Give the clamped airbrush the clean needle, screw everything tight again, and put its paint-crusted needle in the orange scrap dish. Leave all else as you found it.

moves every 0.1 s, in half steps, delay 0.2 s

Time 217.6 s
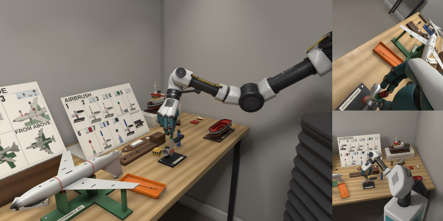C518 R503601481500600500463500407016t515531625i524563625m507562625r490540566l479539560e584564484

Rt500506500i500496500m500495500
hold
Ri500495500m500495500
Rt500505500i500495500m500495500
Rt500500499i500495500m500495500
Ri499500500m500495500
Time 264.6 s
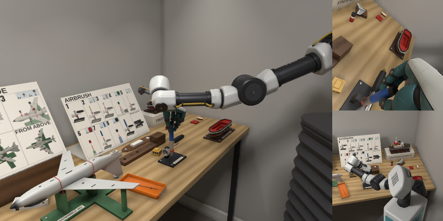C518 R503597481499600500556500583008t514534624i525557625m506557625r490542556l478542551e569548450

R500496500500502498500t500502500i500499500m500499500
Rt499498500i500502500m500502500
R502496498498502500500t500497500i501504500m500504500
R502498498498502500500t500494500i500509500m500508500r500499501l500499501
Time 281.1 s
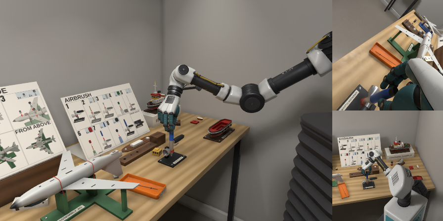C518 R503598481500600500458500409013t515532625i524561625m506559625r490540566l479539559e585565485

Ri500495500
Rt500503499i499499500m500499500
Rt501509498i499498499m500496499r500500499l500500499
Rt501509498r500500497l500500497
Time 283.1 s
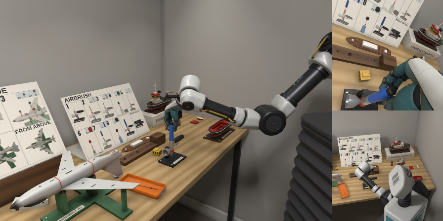C518 R504598482500600499461501592001t508538622i524557625m506552622r490542557l478541551e591577452

R495496491500594500500
R495496493498578500500
R495496495498570500500
R495494495498550500500
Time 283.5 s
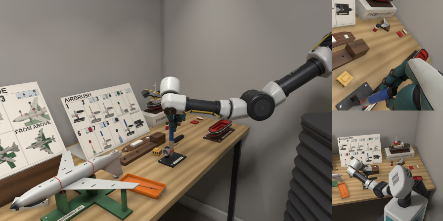C518 R504598481500600501530499595000t504543620i524556625m506553623r490543556l478541551e577562449

R495494495498524500500
R495496495498508500500
hold
hold
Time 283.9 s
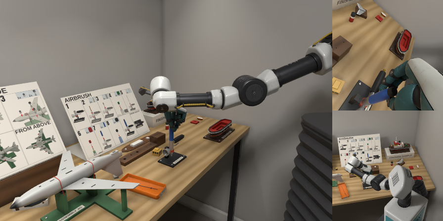C518 R504598481500600501555499583000t503544620i524556625m507554624r490543556l478541551e569549450

hold
R496496498t511505499i498494498m499496498
Rt510488505i501510503m500512503r500499502l500499501
Rt505462506i502530503m501537504r500498506l501499503
Rt507451504i501541501m500544503l500499505
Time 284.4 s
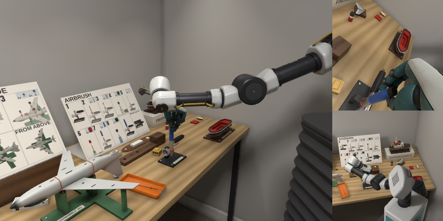C518 R504598481500600501556499583000t503544620i524556625m506555624r490543556l478541551e569548450

R500496498t508455498i499534498m500539498l500499504
Ri498523496r500500502
Rt504489498r500500502l500500502
Ri499506498r500500502
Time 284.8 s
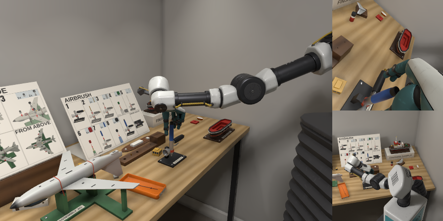C518 R503598481500600500556500583091t513494625i525597627m507601627r490541562l478540556e568547450

Rr500500502l500500502
Rr500500502
Rr500500502
Rl501500501
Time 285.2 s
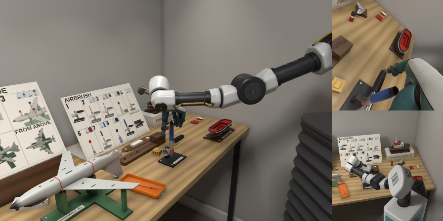C518 R503598481500600500556500583096t515487623i523604625m507606625r490540565l478540558e569547450

R504490499500494500500
R502470498500480500500
R502458498500460500500l500499501
R502468498500436500500
R506488497500416500500
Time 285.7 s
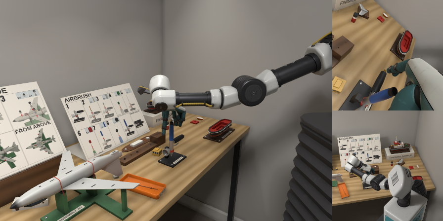C518 R503595481500600500548500588096t515487623i523604625m507606625r490541566l479540559e571552450

R504496499500400500500
R504496499502390502500
R502496500502384502500
R502498498502380500500
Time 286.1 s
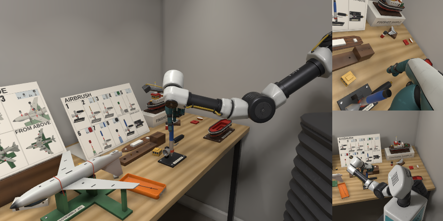C518 R503592481500600499500501600096t515487623i523604625m507606625r490540566l479539560e580566449

R502496500502380500500
R502496498500382500500
R502480498500404502500
R502460496500436502500
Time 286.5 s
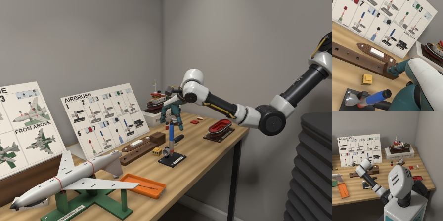C518 R503592481501600500421500562096t515487623i523604625m507606625r490540566l478539560e594580459

R502436496500460500500
R502422496498470500500
R511412493498468500500
R526410487500462500500
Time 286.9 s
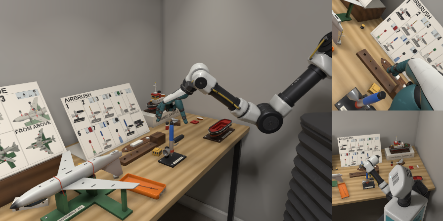C518 R503586481500600501403500525096t515487623i523604625m507606625r490540566l478539560e594579466

R549420478500460500500
R570436468500460500500
R584450460498460498500
R586456458498458498500
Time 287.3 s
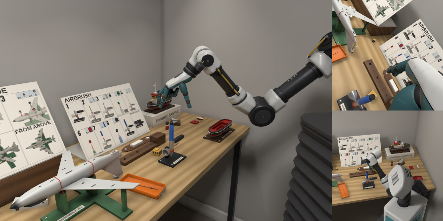C518 R508570479499600500400499501096t515487623i523604625m507606625r490540566l478539560e590574472

R564468470500470498500
R532484486500486498500
hold
R500498496
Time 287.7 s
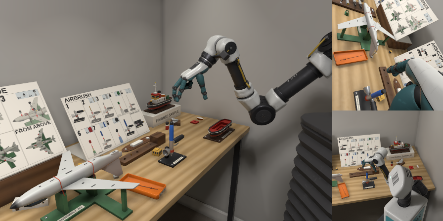C518 R523561472499600501403500474096t515487623i523604625m507606625r490540566l478539560e594576478

hold
hold
hold
hold
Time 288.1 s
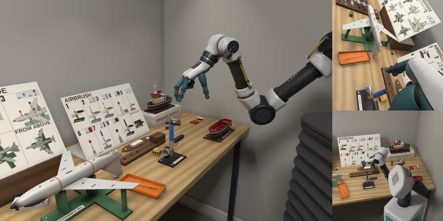C518 R523561471500600500404500474096t515487623i523604625m507606625r490540566l478539560e593576478

hold
hold
hold
hold
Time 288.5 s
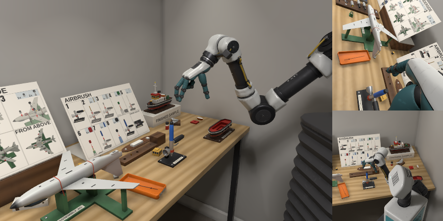C518 R524561471500600500404500474096t515487623i523604625m507606625r490540566l478539560e593576478

hold
hold
hold
hold
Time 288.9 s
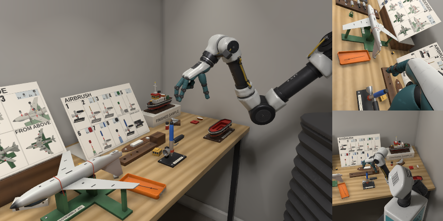C518 R524561471500600500404500474096t515487623i523604625m507606625r490540566l478539560e593576478

done
